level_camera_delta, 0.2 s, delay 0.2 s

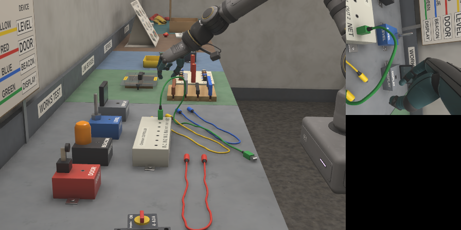R -13 286 1326, -20 86 47, -93 -1 -36, 15, tips 13 20 105, 13 58 105, 5 37 62. Base. Camera 1290, 0 29 96, 100 -1 0

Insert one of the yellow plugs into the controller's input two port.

R500532509499496498501t500500500i500500500m500500500 B500500500
